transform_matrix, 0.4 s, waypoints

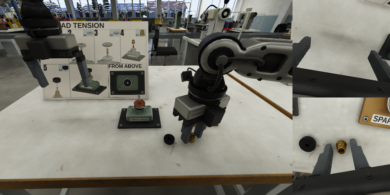R 360 -62 18, 0 0 -100, 57 -82 0, 33. L 391 303 124, 0 0 -100, 21 -98 0, 110. Base. Head 11 33. Camera 127 17 279, 82 16 -55, 19 -98 0
right matrix: 0.825 0.565 -0.004 0.360 0.565 -0.825 -0.002 -0.062 -0.004 0.000 -1.000 0.018; gripper: 0.033
left matrix: 0.978 0.208 0.003 0.391 0.208 -0.978 0.002 0.303 0.003 -0.001 -1.000 0.124; gripper: 0.110
base: 0.000 0.000 0.000
head: 0.189 0.584

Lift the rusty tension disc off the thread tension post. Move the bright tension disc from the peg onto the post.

right matrix: 0.826 0.564 0.003 0.399 0.564 -0.826 0.003 -0.078 0.004 -0.001 -1.000 0.060; gripper: 0.049
left matrix: 0.979 0.206 0.000 0.399 0.206 -0.979 -0.001 0.227 -0.001 0.001 -1.000 0.122; gripper: 0.054
head: 0.190 0.577
